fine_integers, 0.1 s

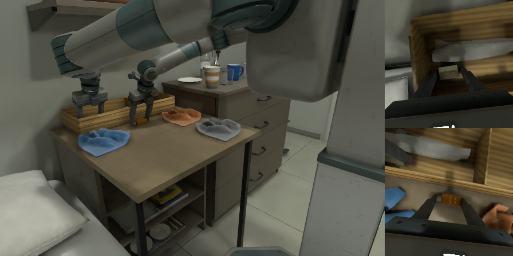R 745 9 779, 37 0 -93, 4 -100 2, 76. L 847 194 784, 31 0 -95, 0 -100 0, 76. Base. Camera -176 597 1160, 65 -67 -37, -72 -70 -1
74532,891,77908,30759,633,5951,7556,84663,19426,78447,31021,45,4867,7637,0,0,0

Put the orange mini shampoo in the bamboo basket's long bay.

74226,952,78885,30755,635,5945,7368,84321,19406,79788,31026,38,4888,7637,-5,-17,-1
